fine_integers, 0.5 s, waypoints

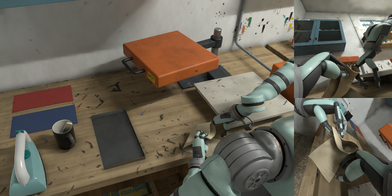R 390 42 34, -1 0 -100, 62 79 0, 22, tips 13 22 104, 18 57 105, 4 57 105. L 356 122 81, 67 -69 -27, -51 -17 -84, 0, tips 13 -32 105, 18 -44 106, 3 -44 106. Camera -271 556 832, 75 -24 -61, -32 -95 -1
39039,4168,3357,-10202,-29665,57,2217,1279,2212,10414,1788,5680,10464,359,5697,10501,35639,12181,8092,-14218,19117,-17921,0,1268,-3223,10535,1834,-4428,10614,334,-4406,10569

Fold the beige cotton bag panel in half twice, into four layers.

38262,997,5608,-9229,-29790,919,2409,1291,2107,10408,1786,5716,10562,361,5760,10501,35640,12191,8081,-14221,19119,-17917,0,1359,-4436,10139,1719,-3587,10308,361,-3990,10391
